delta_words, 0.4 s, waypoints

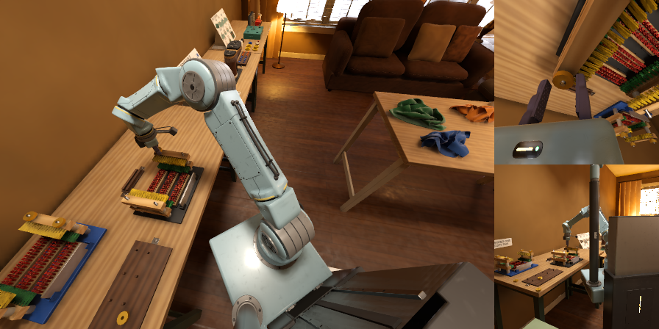R -369 522 445, 0 100 0, 53 0 -85, 41. Camera 1464, 0 81 59, 100 0 0

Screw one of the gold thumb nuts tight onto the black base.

R right 9 down 1 away 12 ccw 46
